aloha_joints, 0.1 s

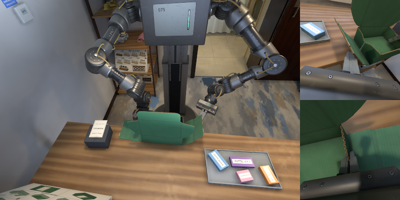R joints 76 19 -119 95 -49 -39 -20, 539 -144 21, 42 1 -91, 1 -100 -1, 2. L joints 43 45 -111 111 44 -34 -132, 482 162 62, 78 -44 -44, -49 -87 0, 0. Torso joints 846. Base. Camera 1038 55 817, -67 -18 -72, -16 98 -10
[0.744, 0.779, -1.929, 1.944, 0.772, -0.592, -2.312, 0.00, 1.334, 0.323, -2.075, 1.657, -0.853, -0.681, -0.340, 0.02, 0.846, 0.000, 0.000, 0.000]

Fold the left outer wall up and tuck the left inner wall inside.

[0.911, 0.757, -1.927, 2.059, 0.474, -0.880, -2.077, 0.00, 1.325, 0.317, -2.082, 1.642, -0.845, -0.686, -0.349, 0.01, 0.846, 0.000, 0.000, 0.000]
